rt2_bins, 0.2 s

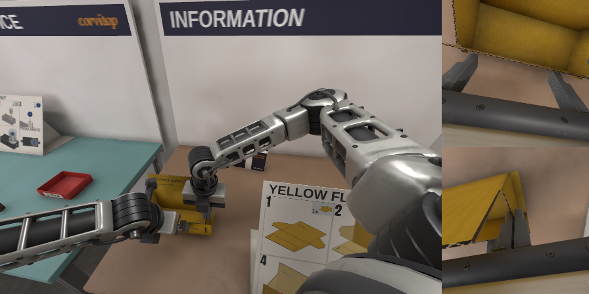R 379 -178 71, 3 -2 -100, -65 -76 -1, 1. L 416 -65 60, 32 -25 -91, -63 -78 0, 106. Base. Camera 112 -49 517, 69 -46 -56, -56 -83 0

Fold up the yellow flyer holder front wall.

0 128 128 128 128 128 128 255 129 127 128 128 128 128 9 128 128 128
